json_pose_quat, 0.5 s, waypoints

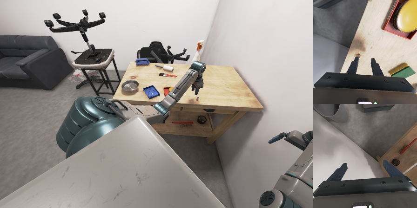R 724 -240 55, 0 0 -100, 0 100 0, 110. L 712 326 80, 18 -8 -98, 40 92 0, 37. Camera 106 60 623, 42 50 -76, 76 -64 0
{"right": {"position": [0.724, -0.240, 0.055], "rotation": [0.001, 0.000, -1.000, 0.001], "gripper": 0.110}, "left": {"position": [0.712, 0.326, 0.080], "rotation": [0.097, 0.201, 0.974, -0.019], "gripper": 0.037}}

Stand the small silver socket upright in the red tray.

{"right": {"rotation": [0.000, 0.000, -1.000, 0.001]}, "left": {"position": [0.729, 0.289, 0.068], "rotation": [0.084, 0.314, 0.945, -0.027]}}
